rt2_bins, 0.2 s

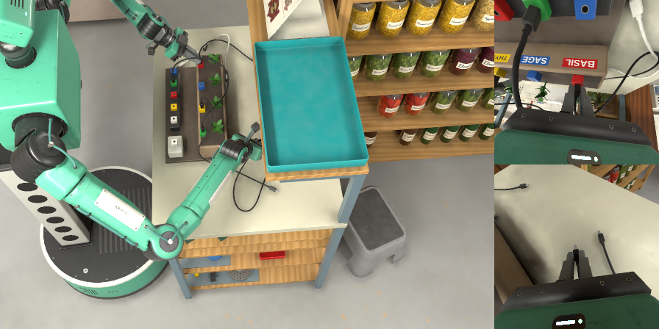R 674 -44 50, 46 53 -71, 76 -65 1, 11. L 505 302 124, 70 -25 -67, 31 95 -2, 11. Base. Camera 512 -987 1649, 6 47 -88, 99 -15 -1

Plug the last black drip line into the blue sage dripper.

0 127 129 144 128 128 132 255 127 128 129 129 129 128 191 128 128 128
